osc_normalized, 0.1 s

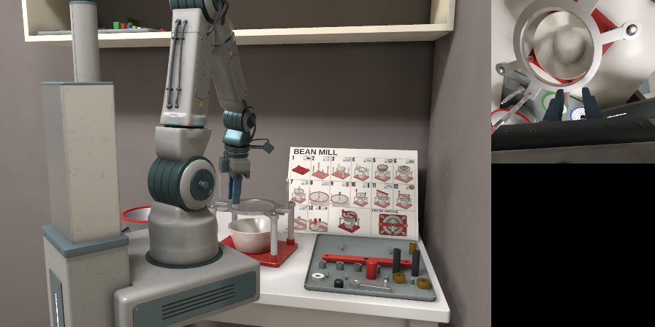R 317 185 178, 1 14 -99, -32 -94 -14, 29. Base. Camera -401 -861 495, 58 80 -17, 81 -59 0

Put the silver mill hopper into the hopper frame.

[-0.092, 0.125, 0.014, 0.090, -0.016, 0.083, 0.47, 0.000, 0.000, 0.000]
